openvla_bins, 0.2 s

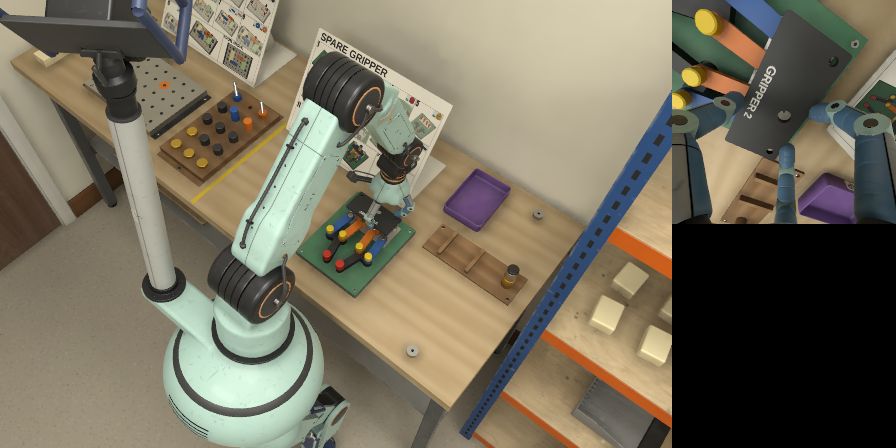R 116 -29 1524, -8 54 84, 65 -61 45, 62, tips 0 -50 147, 28 20 145, -26 19 142. Base. Camera 1322, 0 -55 -83

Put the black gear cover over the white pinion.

128 129 130 128 128 127 85 128 128 128 129 128 129 127 128 128 128 128 128
